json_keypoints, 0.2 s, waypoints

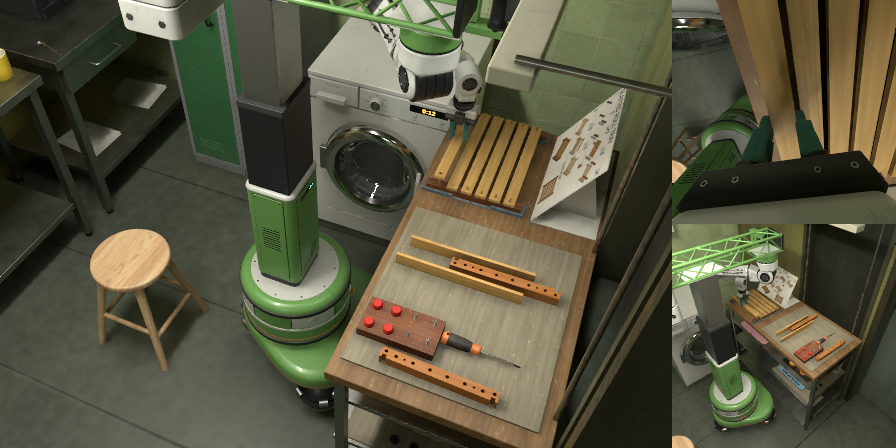R 356 386 936, 0 0 -100, 100 0 0, 33. Base. Camera 673 -1287 2311, -28 62 -73, 91 40 -1
{"arm": {"points": [355.5, 385.9, 1055.8, 329.6, 385.9, 935.7, 382.5, 385.9, 935.9]}, "base": [0.0, 0.0, 0.000]}

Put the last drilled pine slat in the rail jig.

{"arm": {"points": [355.3, 387.1, 1052.0, 345.6, 387.6, 932.0, 365.6, 387.6, 932.0]}, "base": [0.0, 0.2, 0.000]}
